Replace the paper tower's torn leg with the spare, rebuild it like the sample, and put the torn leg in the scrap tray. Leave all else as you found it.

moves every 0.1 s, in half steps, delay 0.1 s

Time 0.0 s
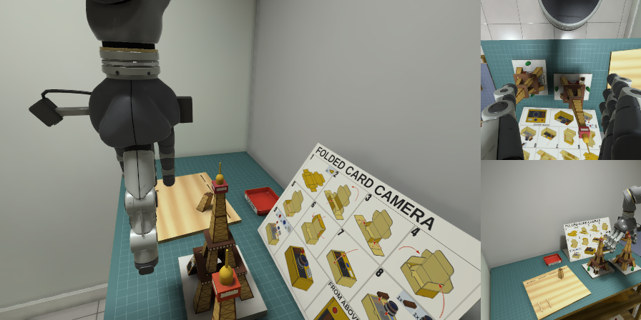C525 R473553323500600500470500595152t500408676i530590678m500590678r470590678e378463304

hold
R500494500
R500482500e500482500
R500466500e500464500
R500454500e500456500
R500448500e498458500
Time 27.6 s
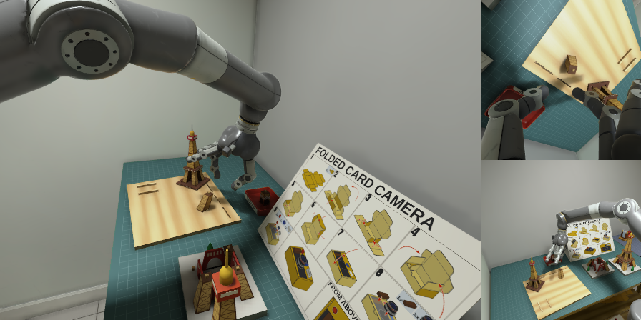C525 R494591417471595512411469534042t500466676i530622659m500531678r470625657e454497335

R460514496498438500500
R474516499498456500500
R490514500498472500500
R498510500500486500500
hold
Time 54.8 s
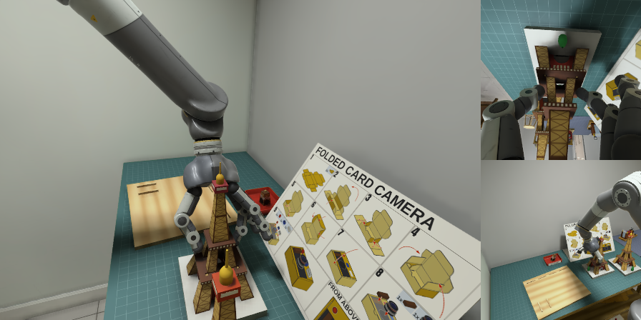C525 R494592352514591460594500534059t500457676i530605671m500540678r470605671e414465355

Ri500514490r500512491
R498500508i500510492
R495498515i500505496r500504497
R489490526i500502498r500501499
R485480536i500503497
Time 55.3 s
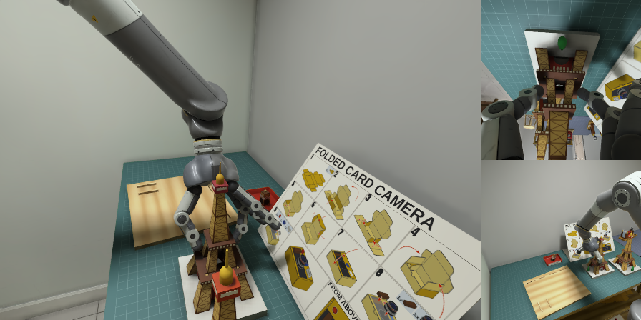C525 R494592354514591460594500534060t500457676i530622660m500541678r470624658e413465355

R482464549
R479450563i500501499r500503497
R473438572
R473430574
R477434565
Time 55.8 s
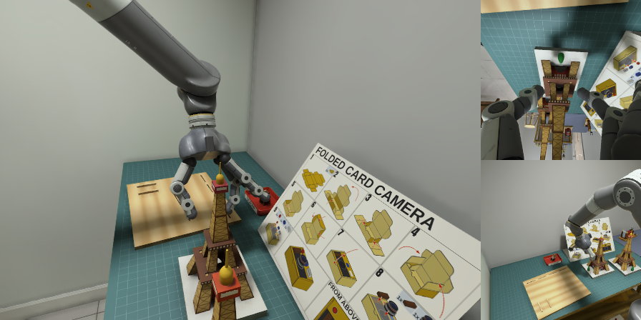C525 R488581369515591461594500534060t500457676i530625657m500541678r470622659e407463356

R482442551
R487460534
R494476521
R498490510
hold
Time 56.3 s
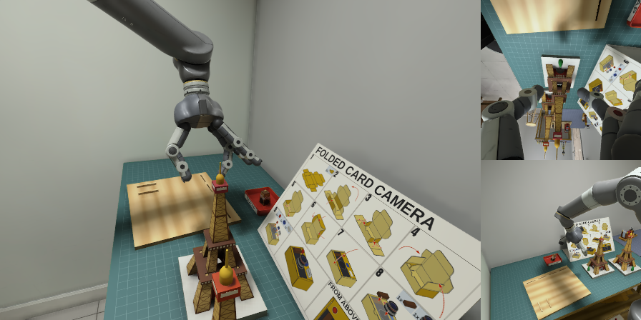C525 R484567382515591460594500534060t500457676i530625657m500541678r470622659e402461357

hold
hold
hold
R500500500
hold
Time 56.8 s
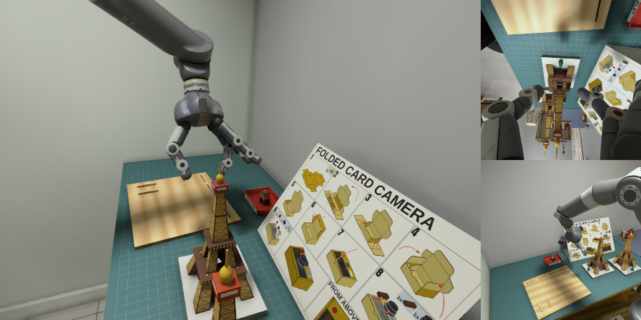C525 R484567382514591460594500534060t500457676i530625657m500541678r470622659e402461357

hold
hold
hold
hold
hold
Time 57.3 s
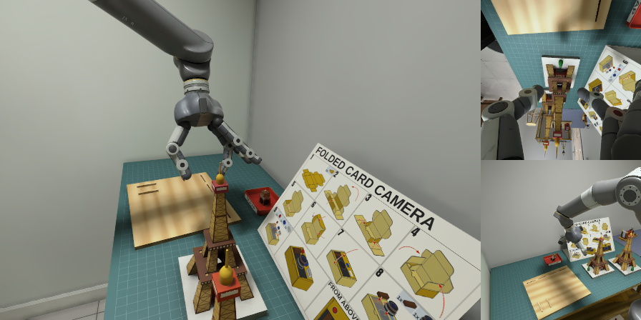C525 R484567382514591460594500534060t500457676i530625657m500541678r470622659e402461357

done
